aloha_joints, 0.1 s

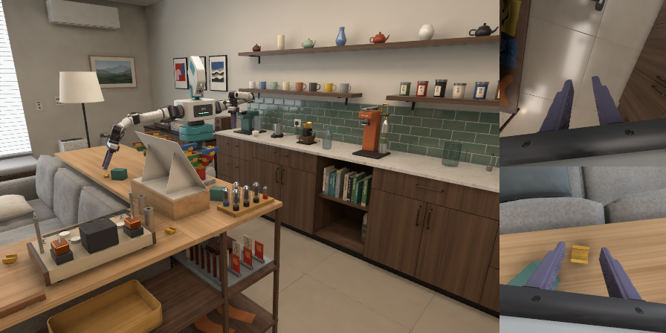R joints 108 105 -111 60 -115 75 68, 159 -869 74, -13 -39 -91, -95 31 0, 58. L joints 111 38 -88 114 -69 97 -81, 370 130 239, 0 0 -100, -36 93 0, 32. Torso joints 409. Base. Camera 2192 -1718 661, -64 72 -28, 75 66 0
[1.936, 0.663, -1.534, 1.995, -1.199, 1.688, -1.414, 0.25, 1.890, 1.832, -1.931, 1.039, -2.005, 1.312, 1.181, 0.45, 0.409, 0.000, 0.000, 0.000]

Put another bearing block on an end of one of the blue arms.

[1.936, 0.663, -1.534, 1.995, -1.199, 1.688, -1.414, 0.25, 1.874, 1.817, -2.023, 1.025, -1.950, 1.228, 1.203, 0.45, 0.409, 0.000, 0.000, 0.000]
